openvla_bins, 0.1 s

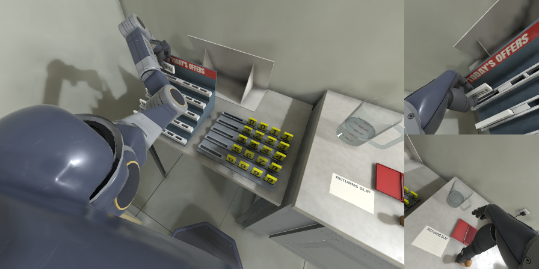R 543 68 378, 0 56 83, 53 -70 48, 96, tips 15 -12 123, 21 106 124, 4 106 125, -13 107 122, -28 104 102. L -171 -320 792, -5 51 86, -47 75 -47, 0, tips 16 -38 124, 17 -58 125, 7 -45 63, -10 -43 56, -22 -42 51. Base. Head 32 56. Camera 1470, 0 -56 -83

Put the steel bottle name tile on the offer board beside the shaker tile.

128 128 128 128 128 128 255 128 128 128 128 128 128 128 128 128 128 128 128 128 128 128 128 129 130 131 128 127 1 128 128 128 128 128 128 128 128 128 128 128 128 128 128 128 128 128 128 128 128
